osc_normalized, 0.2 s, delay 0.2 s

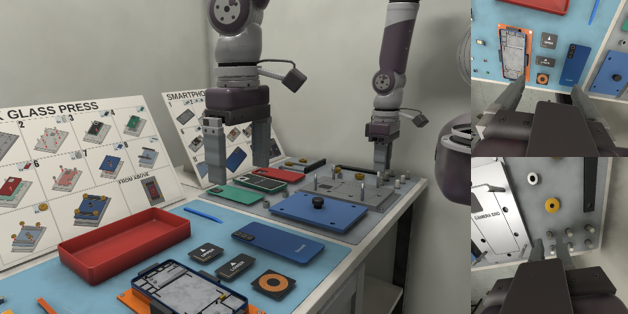R 332 -222 55, 1 0 -100, 1 -100 0, 26. L 371 308 174, 1 0 -100, 2 -100 0, 94. Base. Camera 38 686 322, 65 -72 -25, -75 -66 -4

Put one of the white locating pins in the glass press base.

[-0.001, 0.000, -0.023, -0.002, 0.002, 0.014, 0.45, 0.000, 0.000, 0.000, 0.000, 0.000, 0.000, -1.00, 0.000, 0.000, 0.000]
